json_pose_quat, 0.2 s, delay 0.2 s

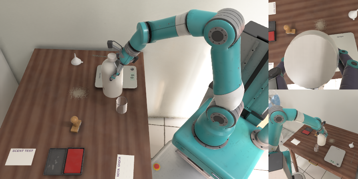R 185 -433 234, 34 -40 -85, -76 -65 0, 79, tips 0 -48 122, 10 46 123, -10 46 123. Camera 623 54 873, -50 -42 -76, -69 72 6
{"arm": {"position": [0.185, -0.433, 0.234], "rotation": [0.113, 0.873, -0.405, 0.248], "gripper": 0.079, "thumb": [0.000, -0.048, 0.122], "index": [0.010, 0.046, 0.123], "middle": [-0.010, 0.046, 0.123]}}

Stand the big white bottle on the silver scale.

{"arm": {"position": [0.122, -0.496, 0.235], "rotation": [0.149, 0.811, -0.517, 0.231], "gripper": 0.064, "thumb": [0.000, -0.016, 0.120], "index": [0.010, 0.019, 0.121], "middle": [-0.010, 0.020, 0.121]}}
